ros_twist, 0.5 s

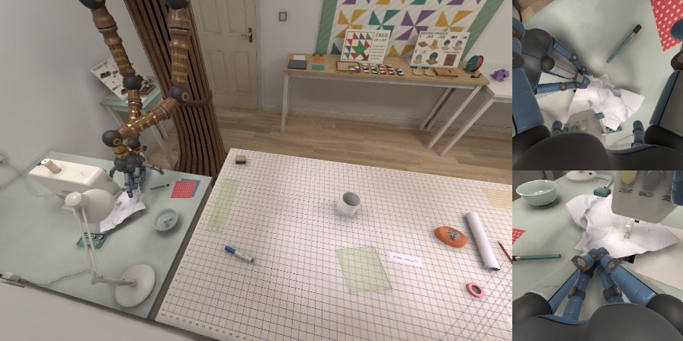R 674 -24 827, 83 38 -41, 4 -76 -65, 0, tips 0 -9 183, 12 -1 184, -2 9 183, -15 1 182. L 661 37 919, 2 -5 -100, -36 93 -5, 195, tips 0 137 159, 138 0 162, 0 -139 162, -138 0 162. Base. Camera 1219 893 1811, -63 -17 -76, -23 97 -4

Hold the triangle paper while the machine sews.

right_twist: {linear: {x: 0.003, y: 0.000, z: -0.001}, angular: {x: 0.00, y: 0.00, z: 0.00}}
right_gripper: {position: 0.000}
right_thumb: {thumb_x: 0.000, thumb_y: 0.006, thumb_z: -0.003}
right_index: {index_x: -0.009, index_y: 0.000, index_z: -0.005}
right_middle: {middle_x: 0.000, middle_y: -0.010, middle_z: -0.006}
right_ring: {ring_x: 0.009, ring_y: 0.000, ring_z: -0.007}
left_twist: {linear: {x: 0.000, y: 0.000, z: 0.000}, angular: {x: 0.00, y: 0.00, z: 0.00}}
left_gripper: {position: 0.195}
left_thumb: {thumb_x: 0.000, thumb_y: 0.000, thumb_z: 0.000}
left_index: {index_x: 0.000, index_y: 0.000, index_z: 0.000}
left_middle: {middle_x: 0.000, middle_y: 0.000, middle_z: 0.000}
left_ring: {ring_x: 0.000, ring_y: 0.000, ring_z: 0.000}
cmd_vel: {linear: {x: 0.000, y: 0.000}, angular: {z: 0.000}}
